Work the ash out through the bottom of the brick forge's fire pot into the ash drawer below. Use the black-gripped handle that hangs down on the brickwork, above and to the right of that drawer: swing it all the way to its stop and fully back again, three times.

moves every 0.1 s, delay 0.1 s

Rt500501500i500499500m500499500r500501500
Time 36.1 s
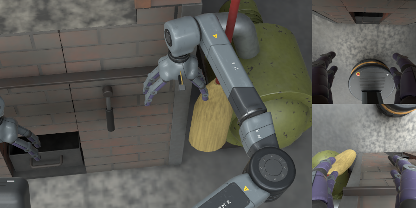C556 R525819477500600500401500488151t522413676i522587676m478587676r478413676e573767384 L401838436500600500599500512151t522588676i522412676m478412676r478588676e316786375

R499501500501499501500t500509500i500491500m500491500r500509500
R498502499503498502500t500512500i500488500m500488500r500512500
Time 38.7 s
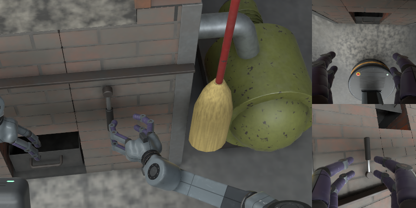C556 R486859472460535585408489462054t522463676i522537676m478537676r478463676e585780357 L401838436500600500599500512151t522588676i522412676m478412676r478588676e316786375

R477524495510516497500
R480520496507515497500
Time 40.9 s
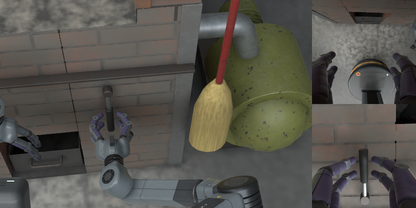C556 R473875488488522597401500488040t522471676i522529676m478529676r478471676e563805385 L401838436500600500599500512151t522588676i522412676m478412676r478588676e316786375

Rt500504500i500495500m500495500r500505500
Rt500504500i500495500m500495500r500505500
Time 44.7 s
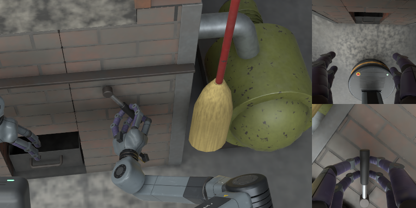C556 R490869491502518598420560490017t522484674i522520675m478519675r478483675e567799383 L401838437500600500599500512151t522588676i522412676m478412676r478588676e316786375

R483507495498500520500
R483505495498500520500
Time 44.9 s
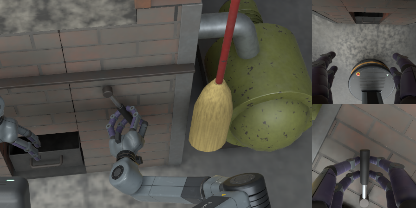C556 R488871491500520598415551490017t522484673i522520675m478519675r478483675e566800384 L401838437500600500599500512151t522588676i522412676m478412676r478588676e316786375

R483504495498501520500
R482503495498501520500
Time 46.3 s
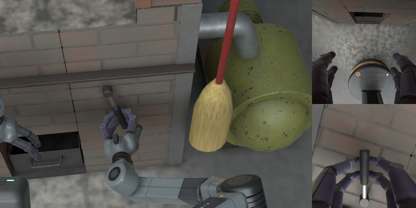C556 R483873490496521598407535488017t522483674i522519675m478519675r478483675e565802384 L401838437500600500599500512151t522588676i522412676m478412676r478588676e316786375

R518487499503500480500
R517486499503500480500
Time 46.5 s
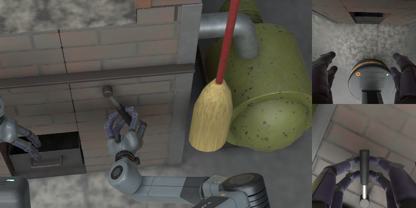C556 R487871491499520598413549489017t522483674i522519675m478519675r478483675e566800384 L401838437500600500599500512151t522588676i522412676m478412676r478588676e316786375

R517484499503501479500
R515483499503501479500
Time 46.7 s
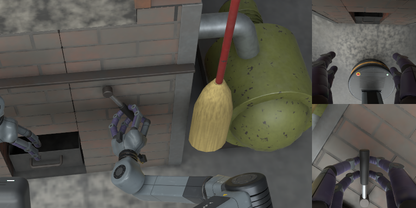C556 R491869491502518598421561490017t522483674i522519675m478519675r478483675e568798383 L401838437500600500599500512151t522588676i522412676m478412676r478588676e316786375

R514482498503500480500
R512483498503500483500
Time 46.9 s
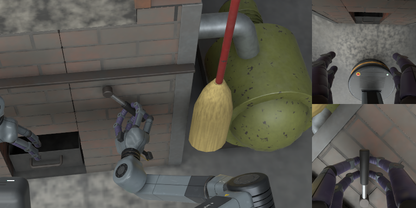C556 R494866492505516599432573492017t522483674i522520675m478519675r478483675e569797383 L401838437500600500599500512151t522588676i522412676m478412676r478588676e316786375

R508486498502500486500
R503492497501501494500
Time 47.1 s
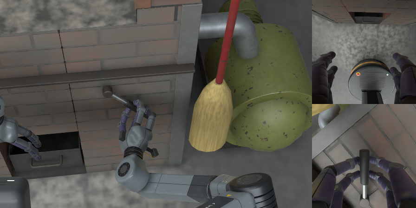C556 R497863492506513599442581493017t522483674i522519675m478519675r478483675e570795382 L401838437500600500599500512151t522588676i522412676m478412676r478588676e316786375

R498499497500501503500
R494505496500500510500e498501502
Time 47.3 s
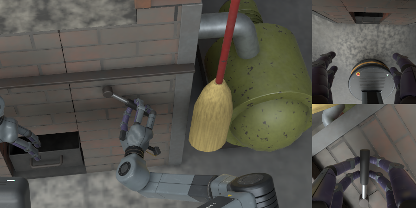C556 R498862492507513599446584493017t522484673i522520675m478519675r478483675e570795382 L401838437500600500599500512151t522588676i522412676m478412676r478588676e316786375

R490510495499500515500e497503503
R487511495498500519500e496505503
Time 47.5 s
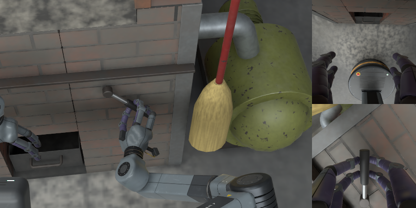C556 R497863492506514599440580493017t522484674i522520675m478519675r478483675e569795382 L401838437500600500599500512151t522588676i522412676m478412676r478588676e316786375

R486511495498500520500
R485510495498500519500
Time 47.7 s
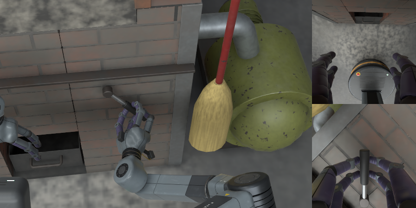C556 R494867492504516599429570491017t522484674i522520675m478519675r478483675e568797383 L401838437500600500599500512151t522588676i522412676m478412676r478588676e316786375

R484509495498500519500
R483508495498500520500
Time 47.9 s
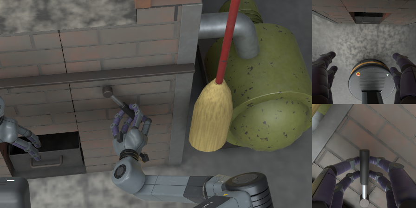C556 R490869491501518598420559490017t522484674i522520675m478519675r478483675e567798384 L401838437500600500599500512151t522588676i522412676m478412676r478588676e316786375

R483507494498500520500
R482505494497500520500
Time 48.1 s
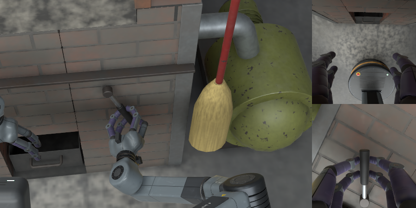C556 R486872491499520598412546489017t522484674i522520675m478519675r478483675e566800384 L401838437500600500599500512151t522588676i522412676m478412676r478588676e316786375

R482504494497500520500
R482503494498500519500e495505503
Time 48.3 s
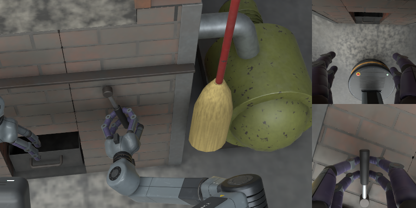C556 R483873490496521598407536489017t522484674i522520675m478519675r478483675e565802384 L401838437500600500599500512151t522588676i522412676m478412676r478588676e316786375

R482501494498500519500
R484500495498500517500
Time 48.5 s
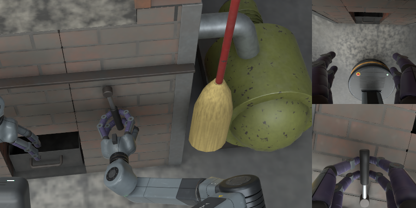C556 R478875490492522597402518488017t522483674i522520675m478519675r478483675e564803385 L401838437500600500599500512151t522588676i522412676m478412676r478588676e316786375

R487499495498500514500
R495499496499500506500
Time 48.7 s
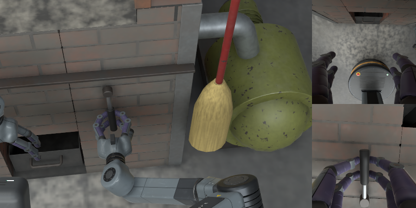C556 R475875489490522597401508488017t522483674i522520675m478519675r478483675e563805385 L401838437500600500599500512151t522588676i522412676m478412676r478588676e316786375

R503498497500500497500
R510498498501500490500t500530484i499456474m499455473r499543474
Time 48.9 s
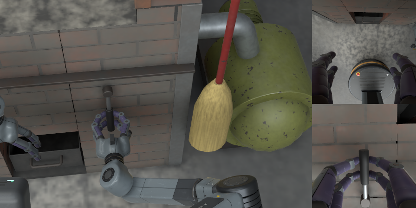C556 R473875489488523597401500488017t522483674i522519675m478519675r478483675e563805385 L402838437500600500599500512151t522588676i522412676m478412676r478588676e316786375

R518497498502500484500
R521495499503500481500
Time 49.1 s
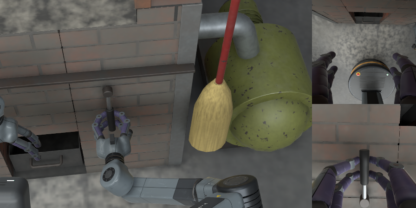C556 R475875489490523597401507488017t522483674i522519675m478519675r478483675e563805385 L401838437500600500599500512151t522588676i522412676m478412676r478588676e316786375

R521493499503500480500e506490499
R520492499503501480500
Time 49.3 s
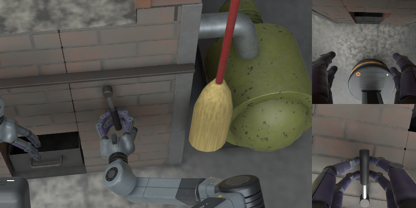C556 R479874490493522597403521488017t522483674i522519675m478519675r478483675e564803385 L401838437500600500599500512151t522588676i522412676m478412676r478588676e316786375

R520490499503501480500
R519488499502500480500
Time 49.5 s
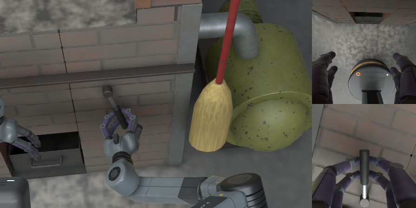C556 R483873490496521598407535489017t522483674i522519675m478519675r478483675e565801385 L401838437500600500599500512151t522588676i522412676m478412676r478588676e316786375

R518487499502500479500
R517486499503501480500
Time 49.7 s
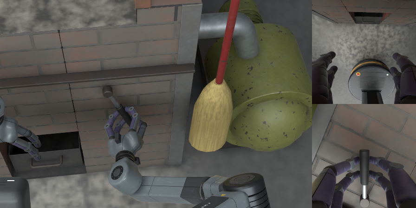C556 R487871491499520598413549489017t522483674i522519675m478519675r478483675e567800384 L401838437500600500599500512151t522588676i522412676m478412676r478588676e316786375

R516485498503501480500
R515483498503500480500
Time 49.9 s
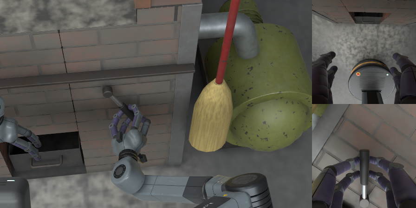C556 R491869491502518598421561490017t522483674i522519675m478519675r478483675e568798383 L401838437500600500599500512151t522588676i522412676m478412676r478588676e316786375

R514482498503500480500
R512483498503500482500e504491498
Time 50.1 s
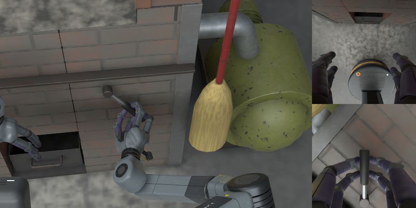C556 R494866492504516599431572491017t522483674i522519675m478519675r478483675e569797382 L401838437500600500599500512151t522588676i522412676m478412676r478588676e316786375

R508486498502501486500e503491500
hold
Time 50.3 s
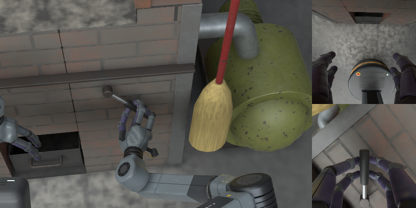C556 R497863492506514599442581492017t522483674i522519675m478519675r478483675e570795382 L401838437500600500599500512151t522588676i522412676m478412676r478588676e316786375

R499499496501500502500
R495504496500500510500i499454473m499455473r499543474
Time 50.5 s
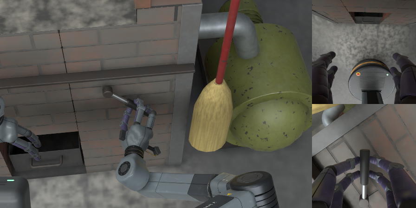C556 R498862492507513599446584493017t522484673i522520676m478519675r478483675e570794382 L401838437500600500599500512151t522588676i522412676m478412676r478588676e316786375

R490510495499500515500
R487511495498501518500
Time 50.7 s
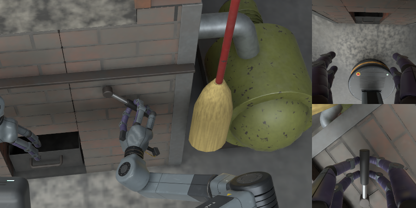C556 R497863492506514599440580492017t522484674i522520675m478519675r478483675e569795382 L401838437500600500599500512151t522588676i522412676m478412676r478588676e316786375

R486511495498501519500
R485510495498500520500
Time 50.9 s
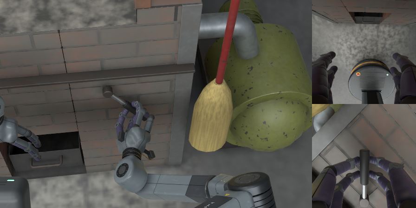C556 R495866492505515599433574492017t522484674i522520675m478519675r478483675e568797383 L401838437500600500599500512151t522588676i522412676m478412676r478588676e316786375

R484509494498500520500
R484508494498500520500
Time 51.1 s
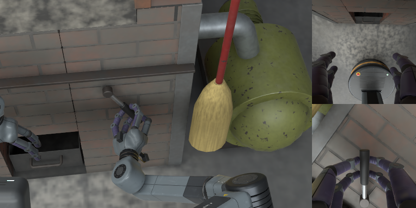C556 R491869491502518598420560490017t522484674i522520675m478519675r478483675e567799383 L401838437500600500599500512151t522588676i522412676m478412676r478588676e316786375

R483507494498500520500e496504503
R482505494498500519500
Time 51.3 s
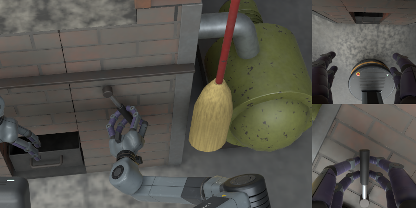C556 R487872491499520598412547489017t522484674i522520675m478519675r478483675e566800384 L401838437500600500599500512151t522588676i522412676m478412676r478588676e316786375

R482504494498500519500
R482503494498500520500
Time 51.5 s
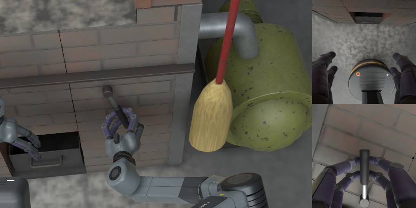C556 R483873490496521598407534489017t522484674i522520675m478519675r478483675e565801385 L401838437500600500599500512151t522588676i522412676m478412676r478588676e316786375

R481502494498501520500
R484500494498501517500i499455473m499454472r499543474
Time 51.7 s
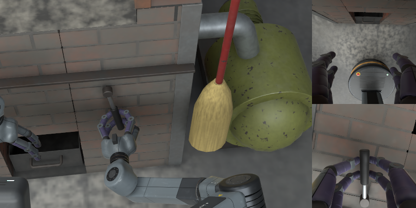C556 R478875490492522597403519488017t522484674i522520675m478519675r478483675e564803385 L401838437500600500599500512151t522588676i522412676m478412676r478588676e316786375

R489499495498500513500
R494499496499500508500
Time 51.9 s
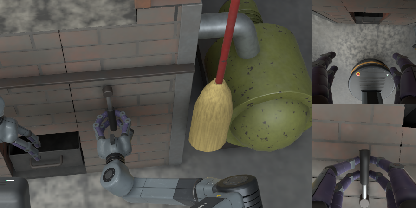C556 R474875489490522597401506489017t522484674i522520675m478519675r478483675e563805385 L401838437500600500599500512151t522588676i522412676m478412676r478588676e316786375

R498499496i499455474m499455473r499543475
Ri499456474m499454473r499542475
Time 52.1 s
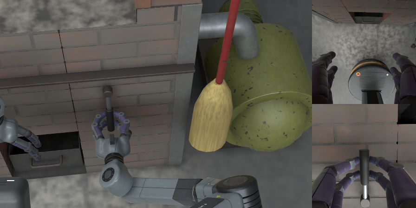C556 R473875489489523597401500489017t522483674i522519675m478519675r478483674e563805385 L401838437500600500599500512151t522588676i522412676m478412676r478588676e316786375

Ri499456474m499454472r499542474
Rt501528485i499458476m499456474r499541476
R499498495t500514494i499478491m499477491r499521491
Rt500499500i500499500m500500501r500501500
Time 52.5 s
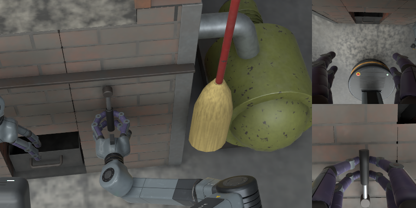C556 R473875489489522597401500488017t522483674i522519675m478519675r478483675e563805385 L401838437500600500599500512151t522588676i522412676m478412676r478588676e316786375

R499497490t500499500i500501500m500501500r500499500
R500495482t500498500i500503500m500502500r500498500
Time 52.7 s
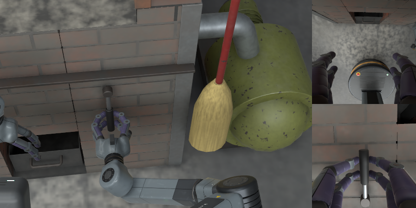C556 R473875489489522597401500489021t522480675i522520676m478521676r478481676e563805385 L401838437500600500599500512151t522588676i522412676m478412676r478588676e316786375

R502493471t500498499i500502499m500502499r500498499e511493491
R504492464t500491500i500510500m500509500r500490500
